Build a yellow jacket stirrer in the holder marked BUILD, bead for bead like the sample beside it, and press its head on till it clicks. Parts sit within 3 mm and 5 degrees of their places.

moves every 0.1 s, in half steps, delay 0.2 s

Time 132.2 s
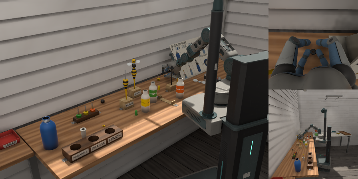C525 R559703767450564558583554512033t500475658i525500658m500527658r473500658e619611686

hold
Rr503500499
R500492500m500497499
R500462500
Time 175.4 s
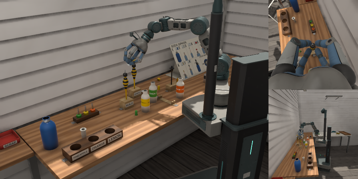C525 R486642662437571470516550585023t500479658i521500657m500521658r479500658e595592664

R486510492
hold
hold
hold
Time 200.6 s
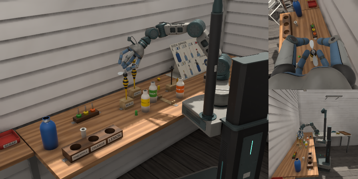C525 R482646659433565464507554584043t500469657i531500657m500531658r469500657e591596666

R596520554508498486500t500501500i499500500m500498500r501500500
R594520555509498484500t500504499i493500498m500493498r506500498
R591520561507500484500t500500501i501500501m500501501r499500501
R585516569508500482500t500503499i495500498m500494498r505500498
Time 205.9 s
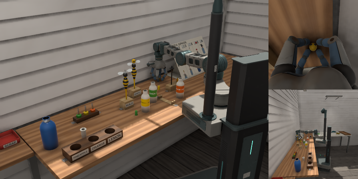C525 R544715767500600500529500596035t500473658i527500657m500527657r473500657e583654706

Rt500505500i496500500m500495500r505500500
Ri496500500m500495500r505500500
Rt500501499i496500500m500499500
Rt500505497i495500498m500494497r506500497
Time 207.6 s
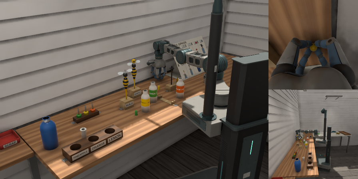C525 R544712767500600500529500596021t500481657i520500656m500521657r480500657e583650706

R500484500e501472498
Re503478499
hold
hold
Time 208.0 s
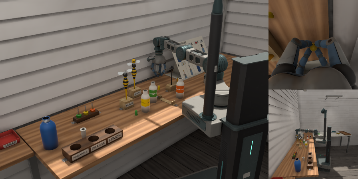C525 R544705767500600500529500596021t500481657i520500656m500521657r480500657e583644706

hold
hold
R500498500
R500498500
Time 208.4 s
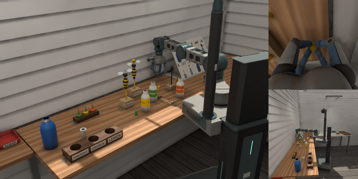C525 R544706767500600500529500596021t500481657i520500656m500521657r480500657e583643706

R500498500
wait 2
R501468487500494500500e508468493
R502436472500486500500e517434481
R503418449500478500500t500508496i490501496m500486493r512501494e529416465
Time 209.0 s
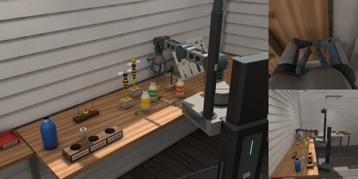C525 R544705767500600500529500596021t500481657i520500656m500521657r480500657e583643706

R504418432500472500500i491501496m500487493r511501494e534412454
R505418421498468499500t500509496i489501495m500485492r513501493e535414446
R504418418498464499500t500510495i487501493m500483491r515501492
R501420419498462499500t500511495i485501493m500481491r516501492
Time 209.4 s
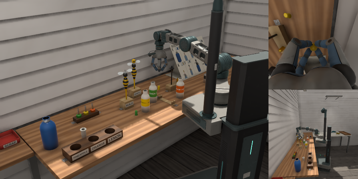C525 R545690757500600501514499599020t500481657i520500656m500521657r480500657e588626699

R500424421498462499500i485501493r516501492e527432446
R495430419498462499500i486501493r516501492
R490436416498460499500i486501493r516501492
R484446414498460499500e513450451
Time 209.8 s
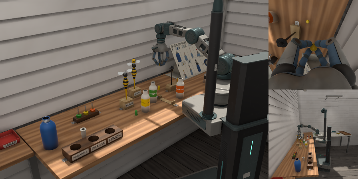C525 R546673740500600501487499599020t500482657i520500656m500521657r481500657e595610686

R478454413498460499500
R470466412498460499500
R463476413498460499500t500509496i489501495m500484492r513501494
R457484415498462499500t500508497i490501496m500486493r511501495
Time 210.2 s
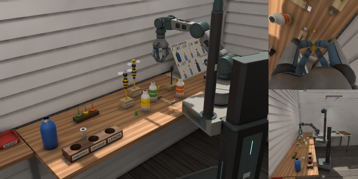C525 R542661722500600501459499591020t500482657i520500656m500521657r481500657e598599675

R451492414498462499500t500507497i491501496m500487493r511501495
R446496416500462500500i491501496r511501495
R441492421500460500500i491501496r511501495
R435486425500460500500
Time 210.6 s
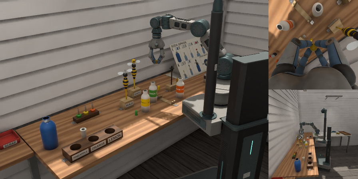C525 R533658703500600500434500575020t500481657i520500657m500521657r480500657e596596667

R429482429498462499500
R423476432498462499500
R416472438500462500500
R409468444499462502500
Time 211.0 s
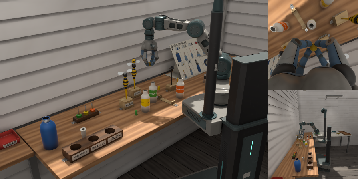C525 R520655686500600500415500553020t500481657i520500657m500521657r480500657e587595662

R407464449499464502500t500508496i490501495m500486493r512501494
R407464449500466500500t500509495i488501494m500484492r514501493e407492473
R411470449500470500500t500511495i486501493m500482491r515501492
R427486447500476500500t500511495i486501493r516501492
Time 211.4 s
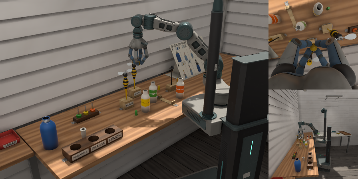C525 R501648674500600500404500527020t500481657i520500657m500521657r480500657e570598659

R449504453502484501500i486501493r516501492
R469514462502492501500i486501493r516501492
R481516469t500507497i491501496m501487494r511501495
R490512482i491501496r510501495
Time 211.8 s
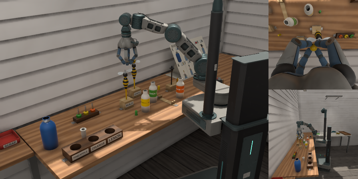C525 R485645663500600500400500509020t500482657i520500656m500521657r481500657e554599653

R498504495499500502500i491501496r511501495
Ri491501496r511501495
hold
R500500500t500509495i488501494m501484492r513501493
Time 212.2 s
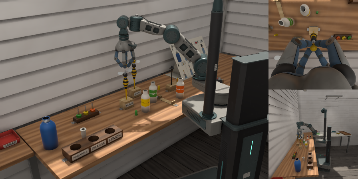C525 R482647659500600500400500508020t500481657i520500657m500521657r480500657e552600651

R499504502t500512494i483501491m501480489r518501490
R499510502t500513494i483501491m501479489r519501490
R500512500500498500500t500513494i481501490m501477488r520501489
R500508500t500514493i481501490m501477487r520501489
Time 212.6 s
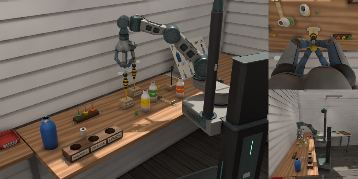C525 R482647659500600500400500508020t500482657i520500656m500521657r481500657e552600651

R500506500i481501490m501477487r520501489
R500508500t500513493i481501490m501477488r520501489
R502510501i481501490m501477488r520501489
R502510501i481501490m501477488r520501489
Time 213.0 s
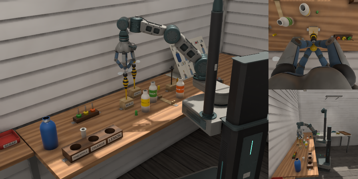C525 R482649659500600500400500507019t500482657i520500656m500520657r481500656e552600651

R500510500i481501490m501477487r520501489
R500510500i481501490m501477487r520501489
R501510498i481501490m501477487r521501489
R501508498i481501490m501477487r521501489
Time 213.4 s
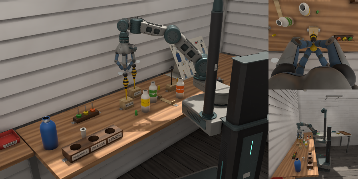C525 R482652659500600500400500507019t500482656i520500656m500520657r481500656e553600652

R500506500i481501490m501477487r521501489
R499506502i481501490m501477487r520501489
R502506501t500514493i479501489m501475486r522501488
R500506500t500516491i476501486m501472483r525501485
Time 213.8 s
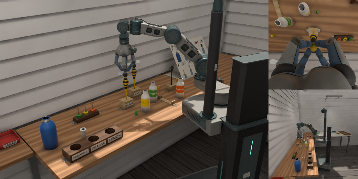C525 R482653659500600500400500507019t500482656i520500656m500520657r481500656e553601651

Rt500518490i473501484m501469481r528501483
Rt500519489i472501482m501468479r529501481
Ri472501482m501468479r529501481
R502504501i472502482m501468479r529501481
R500500500i471502482m501467479r530502481
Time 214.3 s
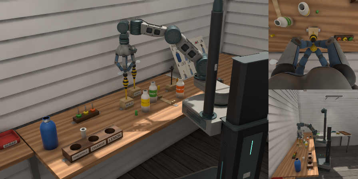C525 R482653659499600500400499507019t500482656i519500656m500520656r481500656e553601652

R500496500t500520489i471502481m501467478r530502480
R500494500t500519490i472502483m501468480r529502482
R502492501t500513494i480502489m501476486r521502488
R502492501i480502489m501476486r521502488
R500492500i480502489m501476486r521502488
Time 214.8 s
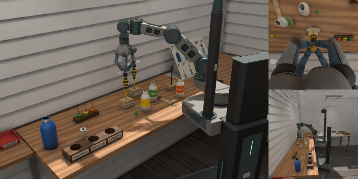C525 R482653659500600500400500507019t500482656i519500656m500520656r481500656e553601651

Ri480502489m501476486r520502488
Ri480502490m501477487r520502489
Ri481502490m501477487r520502489
Rt500513494i481502490m501477487r520502489
R500502500i481502489m501477487r520502489
R498504499i481502490m501477488r520502490
R498506499i481502490m501477488r519502490
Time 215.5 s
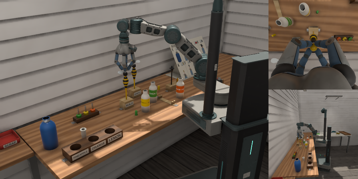C525 R482652659500600500400500507019t500482657i520500656m500520656r481500656e553600651

R498506499t500512494i481502490m501478488r519502490
R501504498i482502490m501478488r519502490
Ri482502490m501478488r519502490
Rt500513494i481502490m501477487r520502489
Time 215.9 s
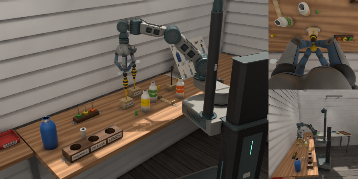C525 R482653659500600500400500507019t500482657i520500656m500520657r481500657e553601651

Rt500515493i478502488m501474485r523502487
Rt500516492i475502486m501472483r525502485
Rt500510495i485501492m501482491r516501492
Rt500502499i497500499m500497499r503500499
Rt500498500i502500500m500502500r498500500
Rt500496500i504500500m500504500r496500500
Rt500492500i507500500m500506500r493500500
Rt500492500i508500500m500507500r493500500
Ri504500500m500504500r495500500
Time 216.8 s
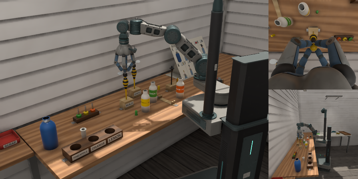C525 R482653659500600500400500507024t500480657i522500657m500523657r479500657e553601651

Rt500498500
Ri500500501
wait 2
R500472500
R501444498
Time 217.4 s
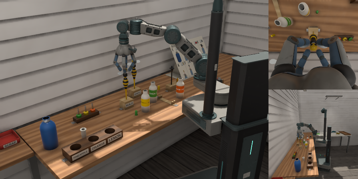C525 R482653659500600500400500507037t500472657i528500657m500528657r472500657e553601651

R507448484501500507500
R513468466502500516500
R519476458502500521500e571442475
R520478456504500526500e588434470
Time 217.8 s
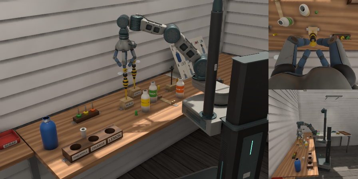C525 R482645657498600500400498507037t500472657i528500658m500528657r472500657e553598650

R520482450504500530500e597450480
R525482454502500534500
R523482453502500534500
R520484452502500534500
